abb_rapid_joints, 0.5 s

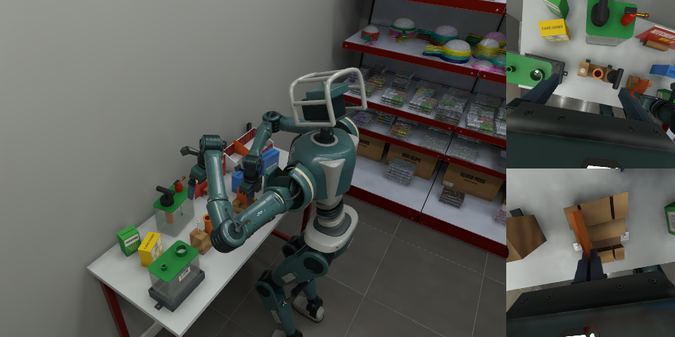R joints 85 -4 -97 104 -96 85 -71, 279 103 87, 0 0 -100, 0 -100 0, 3. L joints 153 87 -116 127 -74 106 -137, 324 361 323, 26 0 -97, 1 -100 0, 110. Torso joints 397. Base. Camera -365 1116 1170, 42 -68 -60, -84 -55 3
T_ROB_R: MoveAbsJ [85.0,-4.3,-96.7,103.9,-96.3,85.1,-71.0], vmax, fine, tool0;
T_ROB_R: g_MoveTo 2.6;
T_ROB_L: MoveAbsJ [153.4,86.6,-116.3,126.9,-74.3,106.2,-137.4], vmax, fine, tool0;
T_ROB_L: g_MoveTo 110.0;
Set_torso [397.5];
Set_base [0.0,0.0,0.0];

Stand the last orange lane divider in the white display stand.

T_ROB_R: MoveAbsJ [93.0,0.0,-86.3,107.3,-86.0,92.6,-72.3], vmax, fine, tool0;
T_ROB_R: g_MoveTo 0.0;
T_ROB_L: MoveAbsJ [153.4,86.5,-116.3,126.9,-74.3,106.1,-137.4], vmax, fine, tool0;
